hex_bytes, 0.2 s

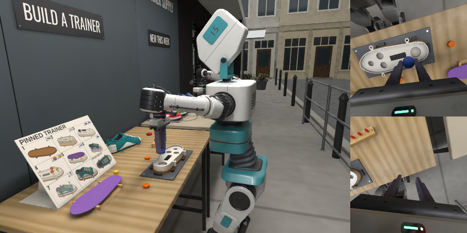R 174 334 1567, 0 100 0, 74 0 68, 51. L -84 426 1111, 0 100 0, -42 0 -91, 42. Base. Camera 526, -1 23 97, 100 3 0

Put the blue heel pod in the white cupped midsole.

8008008008008008009A47F57F9801800800800C068008008B5
